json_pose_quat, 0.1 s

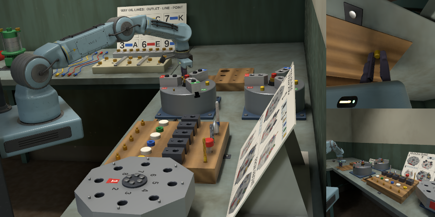R 750 198 16, 0 1 -100, 16 99 1, 13. Base. Camera -166 -1643 622, 37 86 -35, 90 -43 -9
{"arm": {"position": [0.750, 0.198, 0.016], "rotation": [0.002, -0.080, -0.997, -0.005], "gripper": 0.013}, "base": [0.000, 0.000, 0.000]}

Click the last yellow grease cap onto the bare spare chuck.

{"arm": {"position": [0.749, 0.198, 0.019], "gripper": 0.000}}
